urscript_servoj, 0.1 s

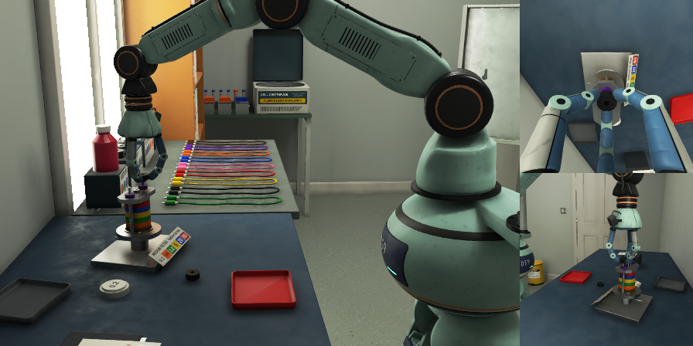R joints 18 51 61 1 63 -152, 618 -207 179, 0 -1 -100, -69 72 -1, 23, tips 0 -20 147, 18 9 146, -16 10 146. Torso joints 319. Base. Camera 416 1029 516, -5 -96 -26, -100 5 0
servoj([0.3213, 0.8977, 1.0617, 0.0215, 1.1069, -2.6608])
rq_move(214)
set_thumb([0.000, -0.020, 0.147])
set_index([0.018, 0.009, 0.146])
set_middle([-0.016, 0.010, 0.146])
set_torso([0.319])
set_base([0.000, 0.000, 0.0000])

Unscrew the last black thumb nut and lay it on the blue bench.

servoj([0.3221, 0.8859, 1.0634, 0.0217, 1.1181, -2.6566])
rq_move(240)
set_thumb([0.000, -0.005, 0.141])
set_index([0.003, -0.002, 0.137])
set_middle([-0.001, 0.003, 0.139])
